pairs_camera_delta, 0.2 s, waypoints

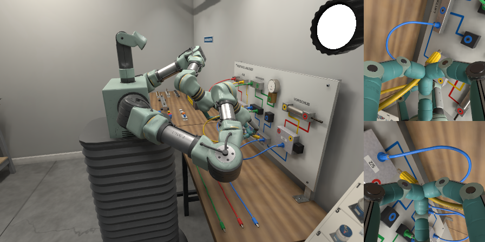R 283 58 882, 56 67 50, -70 6 71, 0, tips 0 -7 134, 7 1 136, -8 0 136. L 186 -21 948, 72 56 40, 31 -78 54, 0, tips 0 9 133, 8 -3 132, -7 -3 132. Base. Camera 610, -4 -93 -35

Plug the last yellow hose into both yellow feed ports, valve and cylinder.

R: position x=+51 y=+9 z=-32 rotation rx=+10.7 ry=-9.8 rz=-13.4 grip=+30 thumb thumb_x=+0 thumb_y=+21 thumb_z=-20 index index_x=-32 index_y=-15 index_z=-38 middle middle_x=+32 middle_y=-14 middle_z=-37 | L: position x=+77 y=-25 z=-78 rotation rx=-2.2 ry=+18.1 rz=-7.1 grip=+19 thumb thumb_x=+0 thumb_y=-21 thumb_z=-19 index index_x=-26 index_y=+13 index_z=-27 middle middle_x=+26 middle_y=+14 middle_z=-28 | base forward=+1 left=+0 turn_left=+0.0
